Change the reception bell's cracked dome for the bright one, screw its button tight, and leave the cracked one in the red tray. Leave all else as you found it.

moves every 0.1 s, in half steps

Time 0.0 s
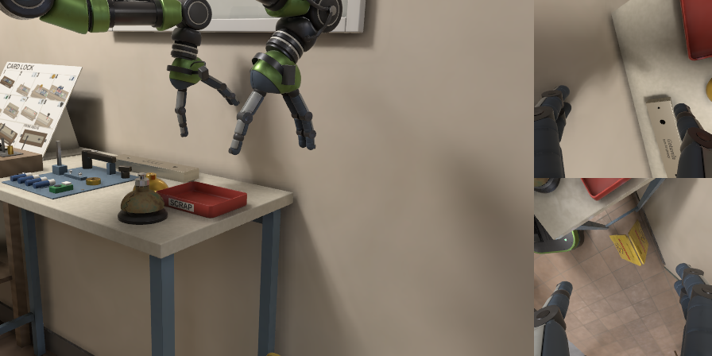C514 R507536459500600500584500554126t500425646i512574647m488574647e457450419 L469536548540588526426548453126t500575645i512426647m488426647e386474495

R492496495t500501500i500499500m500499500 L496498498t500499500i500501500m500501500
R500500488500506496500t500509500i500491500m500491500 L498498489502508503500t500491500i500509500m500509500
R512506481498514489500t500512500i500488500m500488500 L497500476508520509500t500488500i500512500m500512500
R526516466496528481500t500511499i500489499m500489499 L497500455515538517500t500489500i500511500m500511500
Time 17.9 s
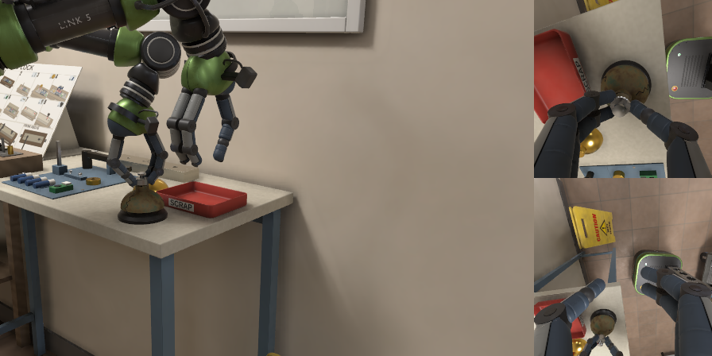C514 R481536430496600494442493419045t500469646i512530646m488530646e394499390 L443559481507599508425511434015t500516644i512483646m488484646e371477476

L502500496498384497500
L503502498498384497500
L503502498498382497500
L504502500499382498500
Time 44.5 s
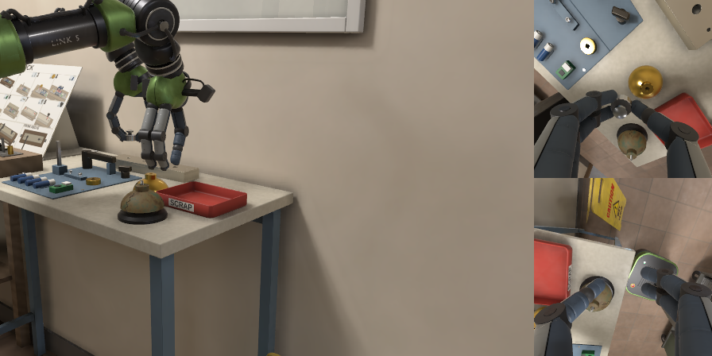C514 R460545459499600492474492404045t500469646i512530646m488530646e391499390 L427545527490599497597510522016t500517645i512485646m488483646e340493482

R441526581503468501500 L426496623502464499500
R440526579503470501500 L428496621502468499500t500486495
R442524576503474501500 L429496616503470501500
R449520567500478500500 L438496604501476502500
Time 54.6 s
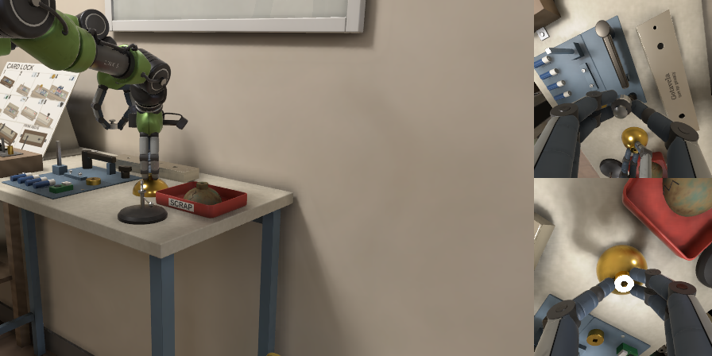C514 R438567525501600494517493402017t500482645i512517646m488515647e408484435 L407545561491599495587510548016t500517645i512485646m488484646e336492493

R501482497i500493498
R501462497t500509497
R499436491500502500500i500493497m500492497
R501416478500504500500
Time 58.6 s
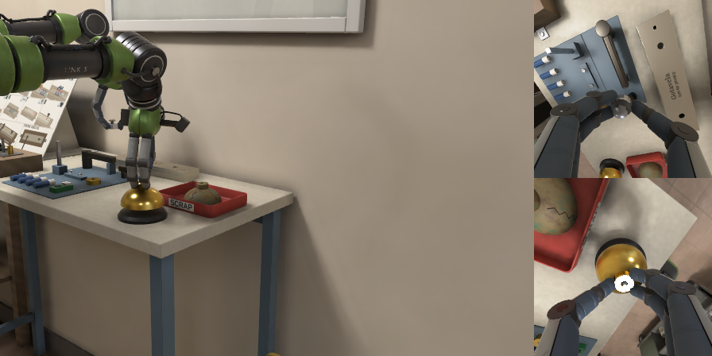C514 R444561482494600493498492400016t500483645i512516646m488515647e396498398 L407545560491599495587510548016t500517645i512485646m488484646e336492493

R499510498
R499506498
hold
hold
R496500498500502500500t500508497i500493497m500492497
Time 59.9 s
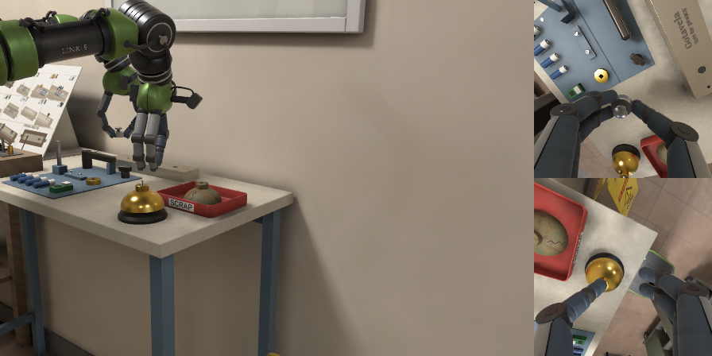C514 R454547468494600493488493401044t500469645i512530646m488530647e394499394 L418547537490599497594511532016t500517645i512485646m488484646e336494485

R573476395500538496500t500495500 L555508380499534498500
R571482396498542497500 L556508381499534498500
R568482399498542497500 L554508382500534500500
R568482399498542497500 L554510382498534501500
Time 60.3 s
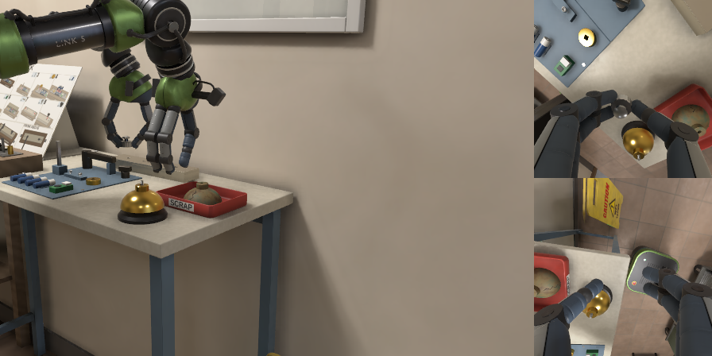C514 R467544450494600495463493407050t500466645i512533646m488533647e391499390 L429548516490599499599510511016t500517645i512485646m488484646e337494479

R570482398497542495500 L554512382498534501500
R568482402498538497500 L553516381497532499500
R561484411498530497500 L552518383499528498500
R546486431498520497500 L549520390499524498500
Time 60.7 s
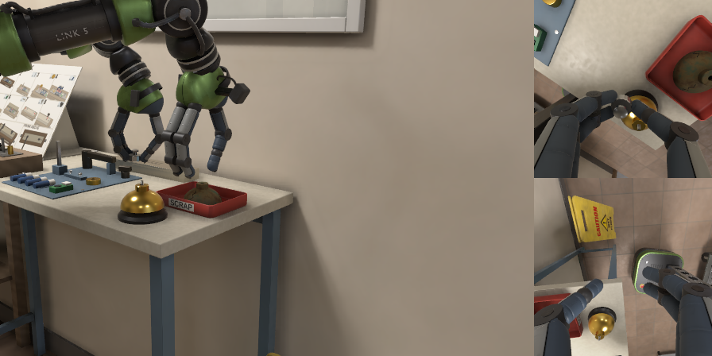C514 R479541433495600495443493418050t500466645i512533646m488533647e392499390 L439552495489599501599511492016t500517645i512485646m488484646e342493475

R530490452498512497500 L543522403499520498500
R514494473499506498500 L533518425499514498500
L522512447499510498500
R499498498 L511506471
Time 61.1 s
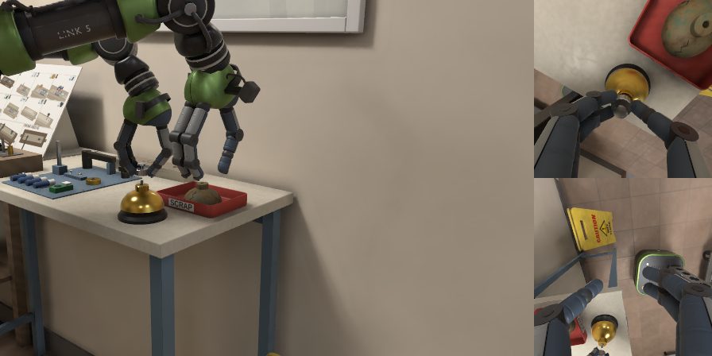C514 R482540428495600495440494420050t500466645i512533646m488533647e393499390 L445555482490599502598511483016t500517645i512485646m488484646e347491472

hold
hold
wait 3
L497498502
R496496500
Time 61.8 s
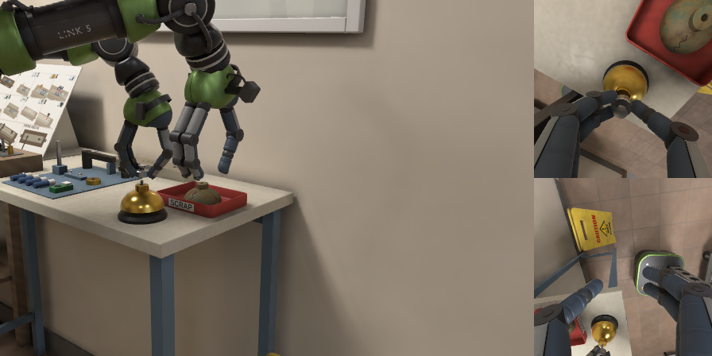C514 R482540428495600495440493420050t500466645i512533646m488533647e393499390 L445555481490599501598510483016t500517645i512485646m488484646e348491472

hold
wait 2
L496498500
L496500500
L494502501
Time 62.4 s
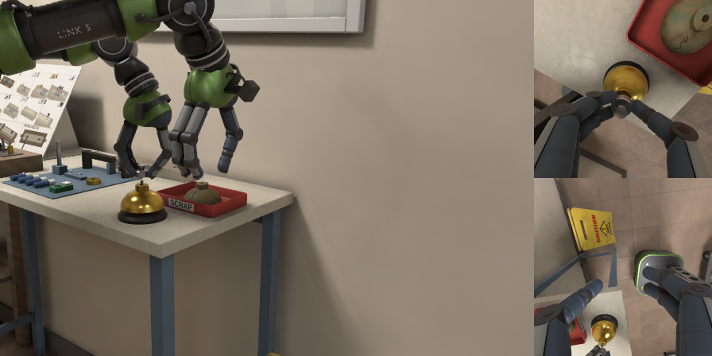C514 R482540428495600495440493420050t500466645i512533646m488533647e393499390 L445555481490599501598510483016t500517645i512485646m488484646e348491472

L494506501
L496508500
L497508499
L497508499
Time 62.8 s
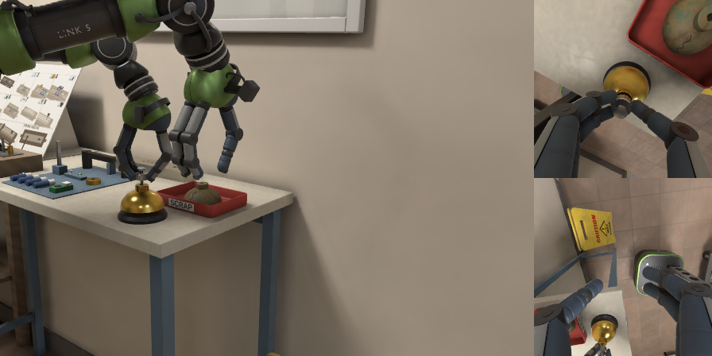C514 R482540428496600495440493420050t500466645i512533646m488533647e393499390 L445557481490599501598510483016t500517645i512485646m488484646e347491472

L497510499
L496510500
hold
hold
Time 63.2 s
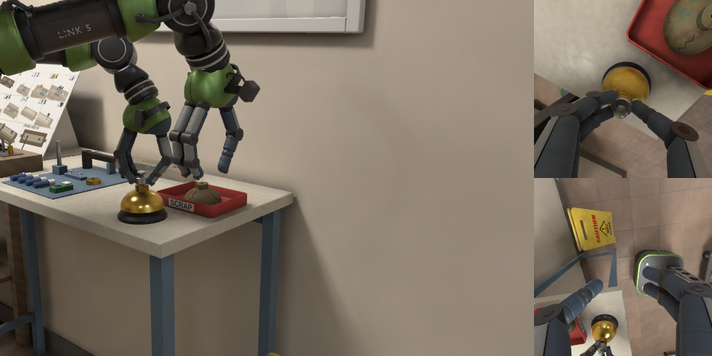C514 R482540428495600495440493420050t500466645i512533646m488533647e393499390 L445559481490600501598510483016t500518645i512485646m488484646e348491472

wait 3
L497500499501502502500t500479491i500515495m500520491
L497502499501508502500t500476489i500517494m500522490
L497504499501524502500i500517493
L496504498500542500500m500522489
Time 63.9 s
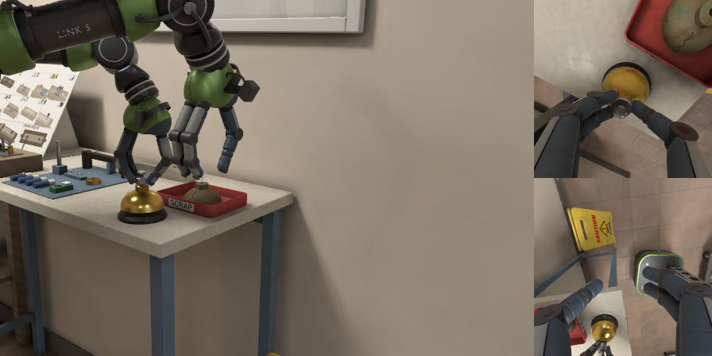C514 R482540428496600495440493420050t500466645i512533646m488533647e393499390 L445559481489599502597511480015t500517645i512485646m488484646e348491472

L495502499500566500500
L495502499500590500500
L495504499500608500500
L494504497498616501500
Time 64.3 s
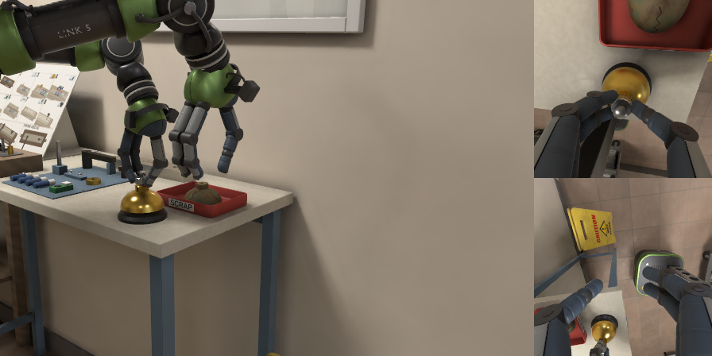C514 R482540428495600495440493420050t500466645i512533646m488533647e393499390 L445559481492599508574511434015t500517645i512485646m488484646e351489474

L494502497498618501500
L493502500498618501500
L493504500498616501500
L493502500498616501500
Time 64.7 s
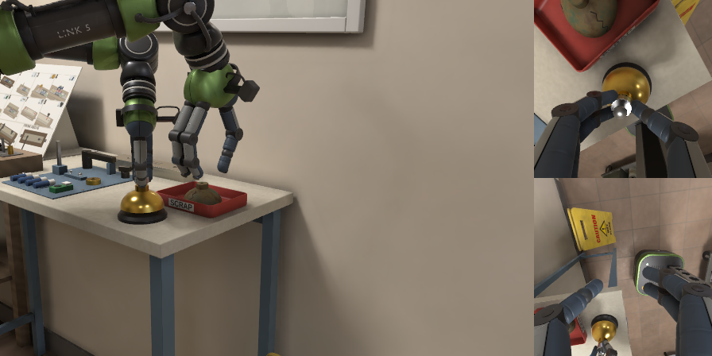C514 R482540428496600495440493420050t500466645i512533646m488533647e393499390 L444559481498599511521511403015t500517645i512485646m488484645e359485476

L493502500500616500500
L493502500500618500500
L492502502501618502500
L492502502499618503500
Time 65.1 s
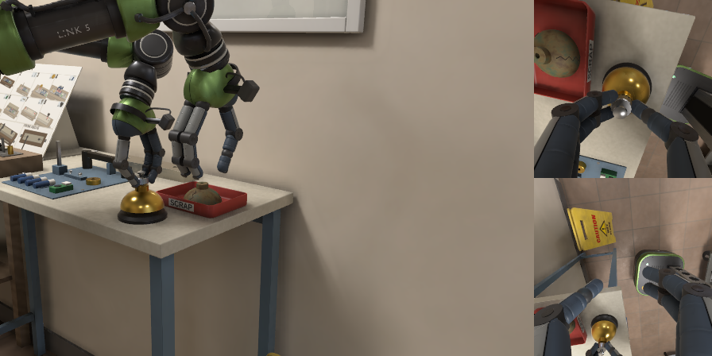C514 R482540428496600495440493420050t500466645i512533646m488533647e393499390 L444559480507599510452512413015t500517645i512485646m488484645e367480476

L494502501501616502500
L495502503501616502500
L495500503501616502500
L495500503501618502500
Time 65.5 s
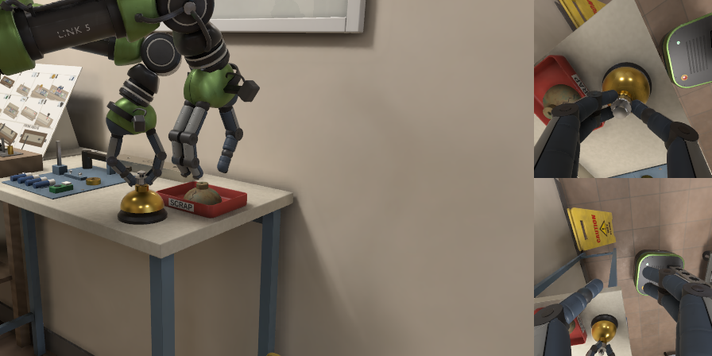C514 R482540428496600495440493420050t500466645i512533646m488533647e393499390 L444559481511599502404511475015t500517645i512485646m488484645e372476474

L496502505501618502500
L496502505502618499500
L498500504502618499500
L498500504502618499500
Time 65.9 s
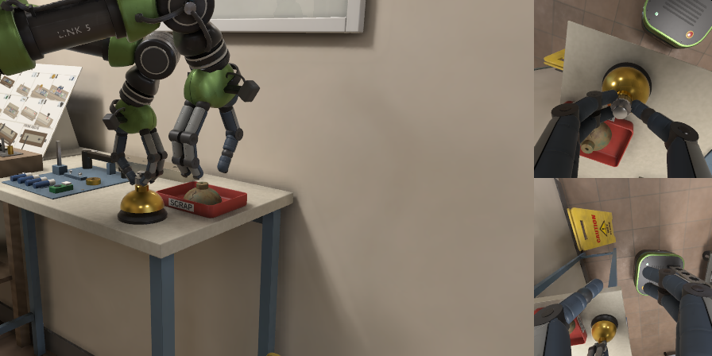C514 R482540428496600495440493420050t500466645i512533646m488533647e393499390 L444559481510599494412512545015t500517645i512485646m488484645e370478471

L498502504503616501500
L499502503502616499500
L499502503502618499500
L499502503502618499500
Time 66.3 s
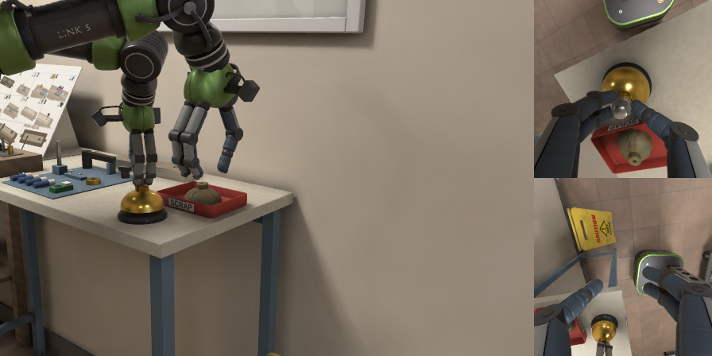C514 R482540428495600495440493420050t500466645i512533646m488533647e393499390 L444559481504599489463511592015t500517645i512485646m488484645e364483468

L498502501502618499500
L500502500500618500500
L500502500499618498500
L500502500499616498500
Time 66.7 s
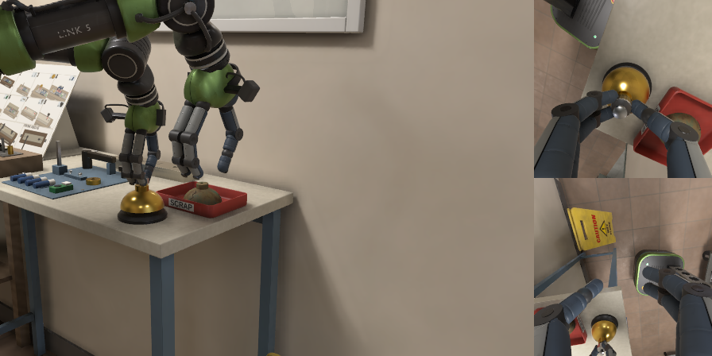C514 R482540428495600495440493420050t500466645i512533646m488533647e393499390 L444559482495599489534512593015t500517645i512485646m488484645e355488468

L499504498501616497500
L499504498501610497500
L499502498501590497500
L497502499499564498500
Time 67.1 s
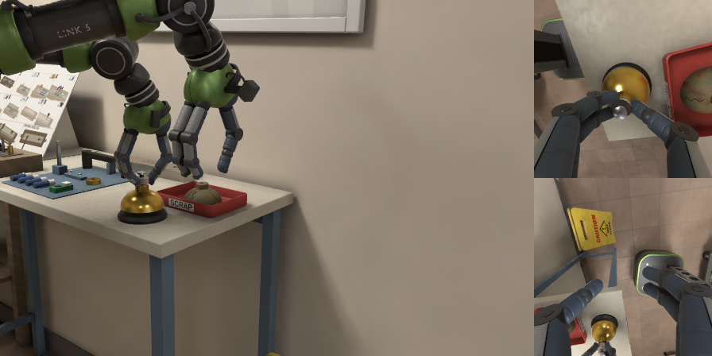C514 R482540428496600495440493420050t500466645i512533646m488533647e393499390 L445559482490599495584511553015t500517645i512485646m488484645e349491469

L497502499499536498500
hold
hold
L496502500500502500500
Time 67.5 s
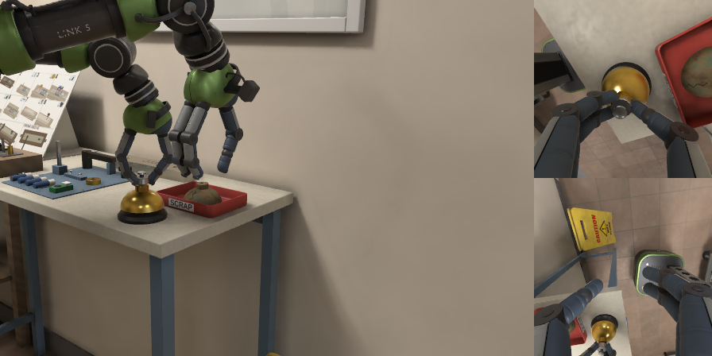C514 R482540428496600495440493420050t500466645i512533646m488533647e393499390 L445559481490599496592511539015t500517645i512485646m488484645e348491470

hold
hold
L496502500498498501500t500483493i500512495m500515494
L496500500498492501500t500495499i500504499m500505499
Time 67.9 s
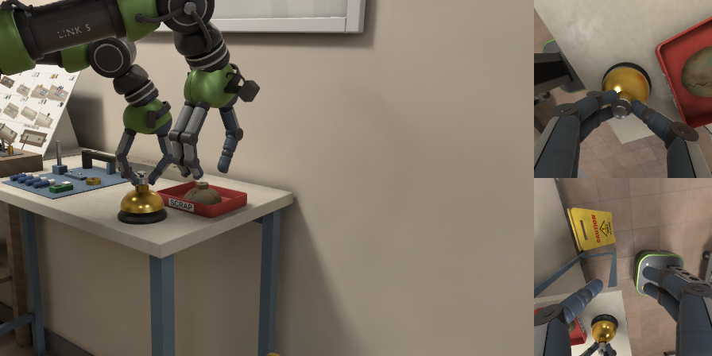C514 R482540428496600495440493420050t500466645i512533646m488533647e393499390 L445559481490599496591511539016t500517645i512485646m488484646e348491470

L496500500500468500500t500501500i500499500m500499500
L496500500500442500500t500502500i500498500m500498500
L494500501500406500500t500503500i500497500m500497500
L495498503500380500500t500504500i500495500m500496500
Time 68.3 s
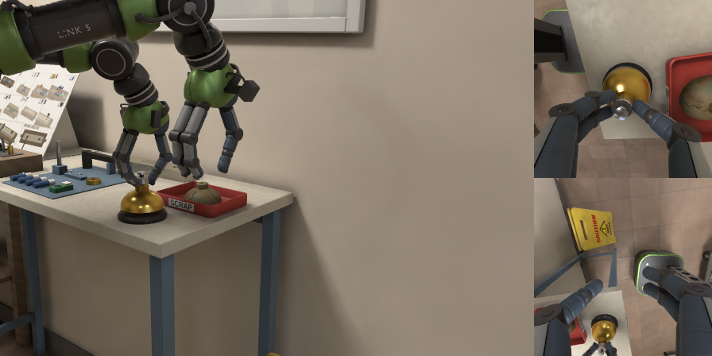C514 R482540428496600495440493420050t500466645i512533646m488533647e393499390 L444559481492599492568512572023t500521645i512482646m488481646e350490469

L495496503500364500500t500504500i500494500m500496500
L497494502502358499500t500504500i500495500
L498496501502356499500t500502500m500498500
L496496500503356501500
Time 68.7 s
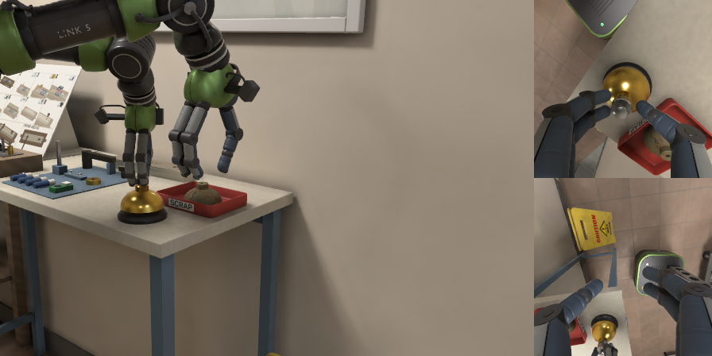C514 R482540428496600495440493420050t500466645i512533646m488533647e393499390 L444559482502599488488512599031t500525645i512477646m488477646e359486468

L496496500501358502500
L495496499501358502500
L495498499500358500500
L494498497500358500500
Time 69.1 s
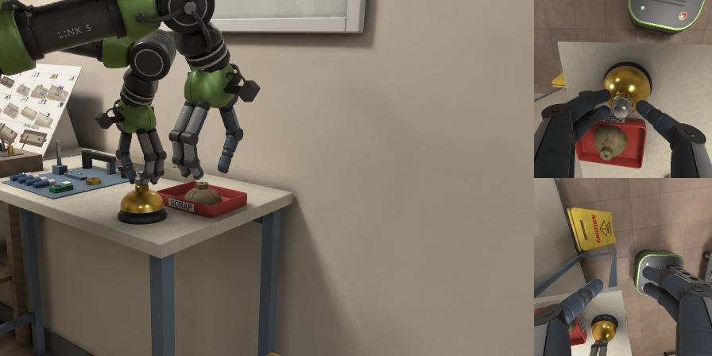C514 R482540428496600495440493420050t500466645i512533646m488533647e393499390 L444559481510599494416512553031t500525645i512477646m488477646e369479470

L495498499500358500500
L495496499499358503500
L496496498499358503500
L496498498498358501500
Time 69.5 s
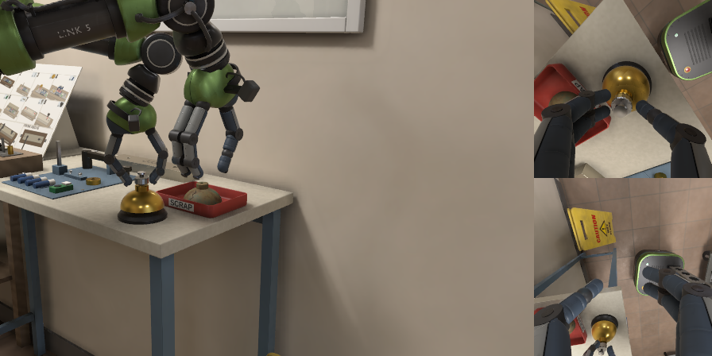C514 R482540428496600495440493420050t500466645i512533646m488533647e393499390 L444559481510599504406511469031t500525645i512477646m488477646e372476474

L498498497500356500500
L498498497500356500500
L498498497497356499500
L499498498497358499500
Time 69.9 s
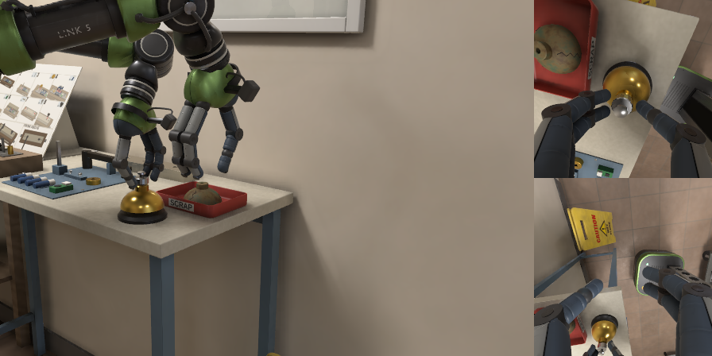C514 R482540428495600495440493420050t500466645i512533646m488533647e393499390 L444559481504599511465511407031t500525645i512477646m488477646e366480476

L500498500499358498500
L500498500500358500500
L500500500499358498500
L500500500499358498500
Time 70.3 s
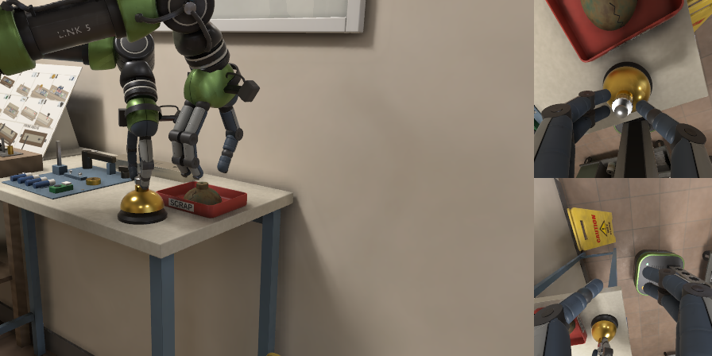C514 R482540428495600495440493420050t500466645i512533646m488533647e393499390 L444559481495599511540512409031t500525645i512477646m488477646e356487475

L500498500499362498500
L501498502499372498500
L501498502501396497500
L498498501501424497500
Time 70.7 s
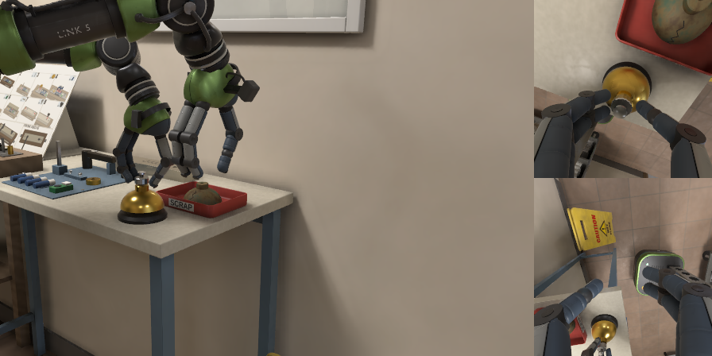C514 R482540428496600495440493420050t500466645i512533646m488533647e393499390 L445559481489599503595511471031t500525645i512476646m488477646e349490472

L498498501501456497500
hold
hold
hold
L496498498
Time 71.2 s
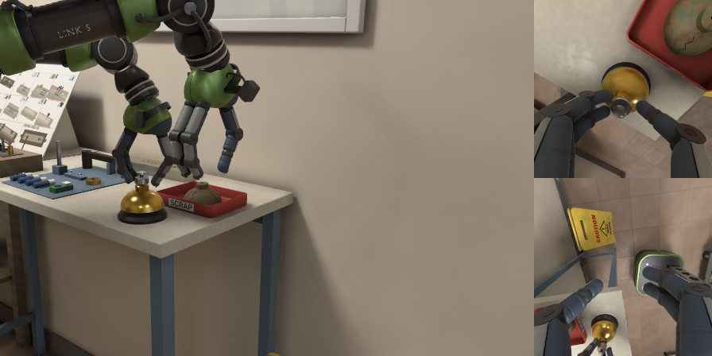C514 R482540428495600495440493420050t500466645i512533646m488533647e393499390 L445559481490599502598510484031t500525645i512477646m488477646e348491472

Lt500496500i500504500m500503500
L496496498501502502500t500495500m500504500
L496496498499506503500t500495500i500504500
L496496498498508501500t500495500i500504500m500504500
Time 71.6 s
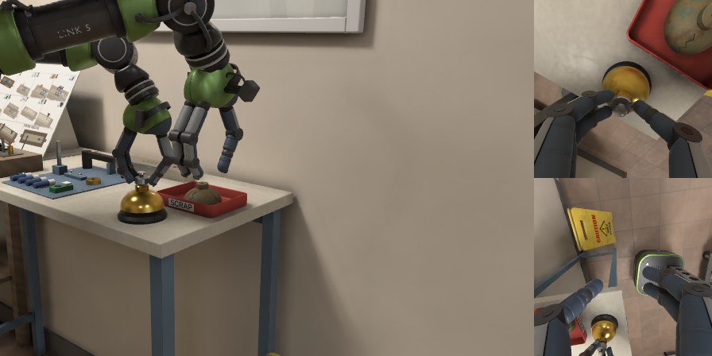C514 R482540428496600495440493420050t500466645i512533646m488533647e393499390 L445558481489599502598511483024t500521645i512480646m488480646e348491471

L497498499500514500500t500495500i500504500m500504500
L497500499500530500500t500499500i500499500m500504500
L496502498500552500500t500501500i500499500m500501501
L495504499500578500500t500490496i500508497m500506498
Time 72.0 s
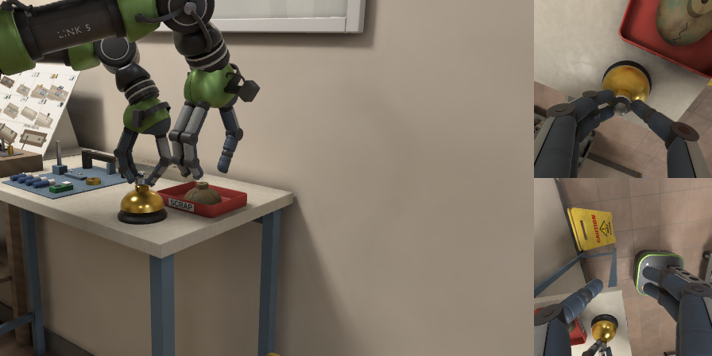C514 R482540428496600495440493420050t500466645i512533646m488533647e393499390 L445559480489599504593512466021t500519646i512480647m488483647e349491472

L495504499500598500500t500483493i500513496m500510496
L496504498500612500500t500486495i500511497m500508497
L495504499499616498500t500485494i500512496m500510496
L495504499497616499500t500483493i500514495m500512495
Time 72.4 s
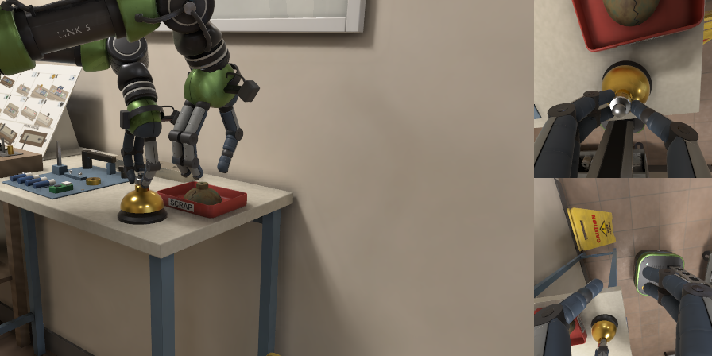C514 R482540428496600495440493420050t500466645i512533646m488533647e393499390 L444559480493599510561512422017t500516645i512482646m488484646e354488474

L496504500498616501500t500481491i500517494m500515494
R498500501 L496504500498616501500t500478489i500520492m500517493
L496502500498616501500t500477489i500521492m500518493
L496502500498616501500
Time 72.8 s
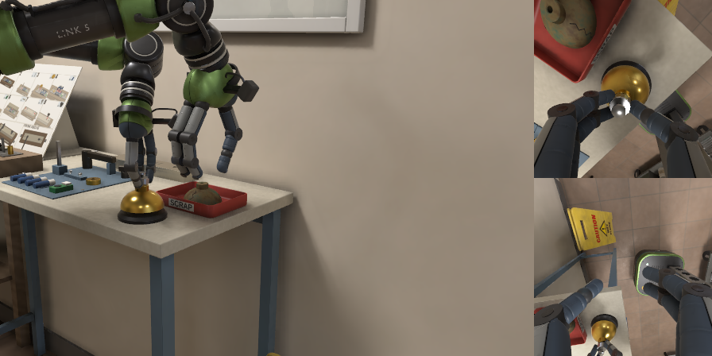C514 R482540428496600495440493420050t500466645i512533646m488533647e393499390 L444560480502599511486511402015t500515644i512482646m488484646e362483476

L497500502500618500500
L497500502501618502500
L497502502501618502500
L498500501501616502500
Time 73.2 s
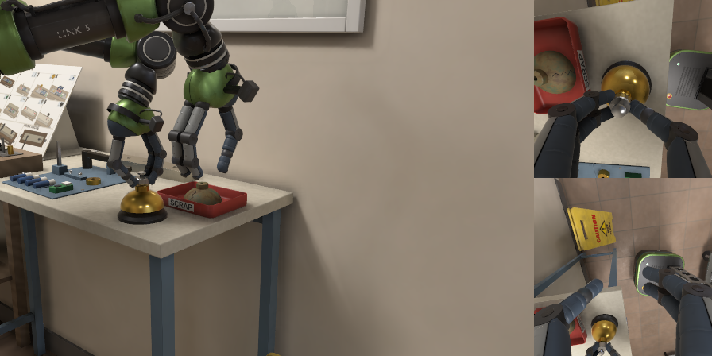C514 R482540428496600495440493420050t500466645i512533646m488533647e393499390 L443559481508599508430512430015t500515644i512482646m488484646e370478475

L498500501500616500500
L498500501501616502500
L498502501503618501500
L497500499503618501500
